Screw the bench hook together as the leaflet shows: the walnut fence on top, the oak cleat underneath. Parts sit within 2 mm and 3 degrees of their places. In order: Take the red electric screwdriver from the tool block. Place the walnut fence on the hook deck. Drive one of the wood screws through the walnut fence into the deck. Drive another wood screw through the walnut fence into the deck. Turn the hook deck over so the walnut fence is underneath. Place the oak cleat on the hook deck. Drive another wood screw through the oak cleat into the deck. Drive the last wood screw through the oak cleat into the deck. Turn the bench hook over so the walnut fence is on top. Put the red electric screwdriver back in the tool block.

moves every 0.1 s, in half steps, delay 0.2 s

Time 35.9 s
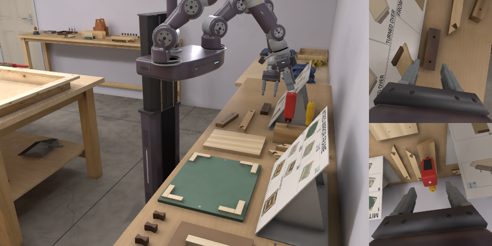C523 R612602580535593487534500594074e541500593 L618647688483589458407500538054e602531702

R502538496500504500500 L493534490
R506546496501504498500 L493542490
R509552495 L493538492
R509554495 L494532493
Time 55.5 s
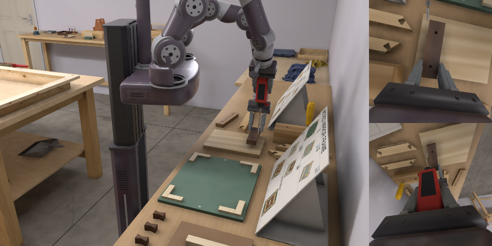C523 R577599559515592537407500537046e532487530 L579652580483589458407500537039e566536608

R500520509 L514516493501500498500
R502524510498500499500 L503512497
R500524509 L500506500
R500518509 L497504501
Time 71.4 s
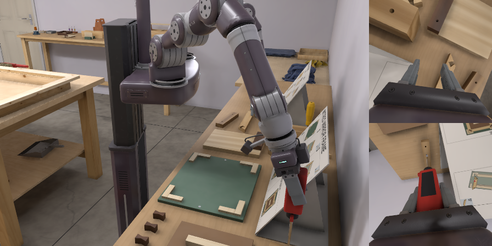C523 R566617409537592485537500593046e521514460 L588647612494589455401499513054e565532632

R498506504
R498504504
hold
hold
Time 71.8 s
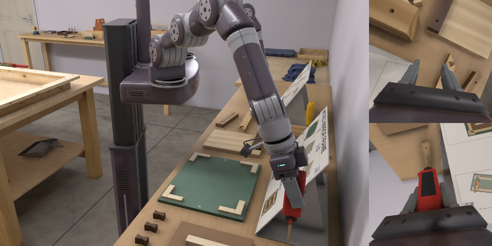C523 R566618409537592485537501593046e521515460 L588647612494589455401499513054e565532632

hold
R497492503
R497484503
R499470502
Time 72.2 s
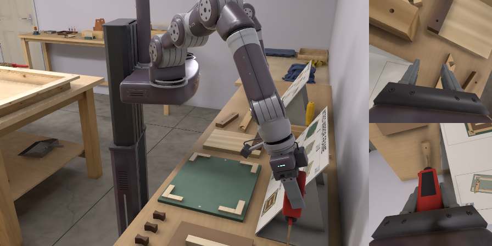C523 R566618409537592485537501593046e521515460 L588647612494589455401499513054e565532632

R499460502
R497454503
R497454503
R497458503
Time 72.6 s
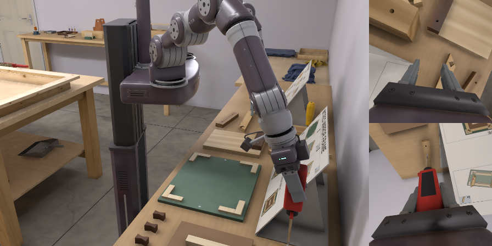C523 R566612409537592485537500593046e520510462 L588647612494589455401499513054e565532632

R499466502
R499480502
hold
hold
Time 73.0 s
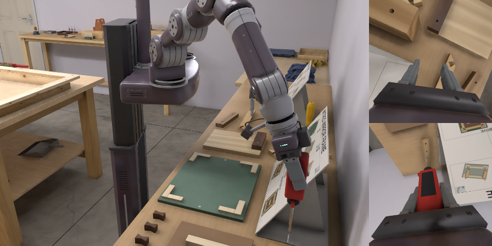C523 R566605409537592485537500593046e519507464 L588647612494589455401499513054e565532632

R480490519
R463482538
R445474563
R436470581
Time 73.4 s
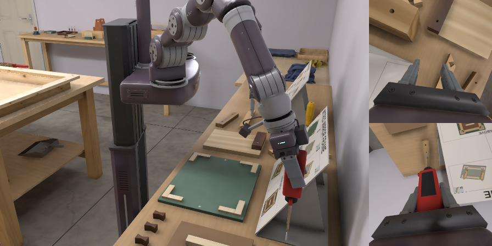C523 R564605411537592485537501593046e518505465 L588647612494589455401499513054e565532632

R439472595
R450476605502496501500
R462480610502490501500
R471484615502484501500
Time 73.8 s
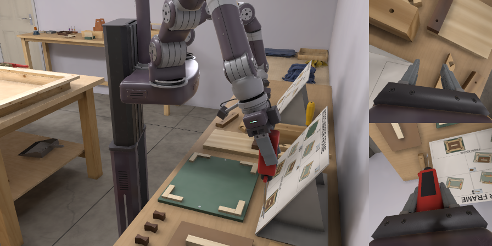C523 R552599429537591484537501593046e511493474 L588647612494589455401499513054e565532632

R481488619502478501500
R490490621502472501500
R499494621502470501500
R506496622502470501500
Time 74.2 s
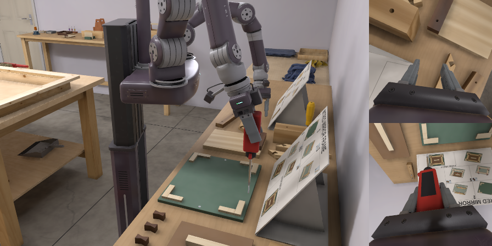C523 R548596452538592489525501597046e507484487 L588647612494589455401499513054e565532632

R512498618503470499500
R517500620501470498500
R522500620501470498500
R524500619503470499500e503502550
